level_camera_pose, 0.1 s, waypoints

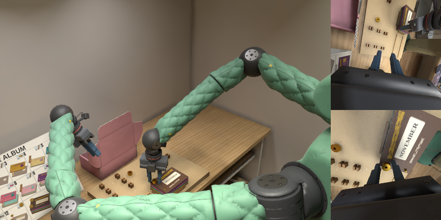R -65 1039 1186, 0 100 0, 97 0 -23, 32. L -302 894 1187, 53 85 -2, 66 -43 -61, 26. Camera 1942, -1 51 86, 100 2 0
R484760546500600500597500477032 L424723547553585498566457439026

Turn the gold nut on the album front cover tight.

R484760546500600500581500558032 L424723546553584497566456439025
